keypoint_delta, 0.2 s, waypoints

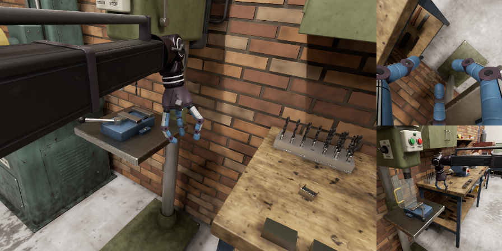R 15 321 564, 25 96 -13, -89 28 37, 53, tips 0 -42 147, 27 16 147, -27 16 147. Camera 436, 4 45 89, 100 -10 0

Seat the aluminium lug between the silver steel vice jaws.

R608492488493486470560487477t500521500i492495500m508495500
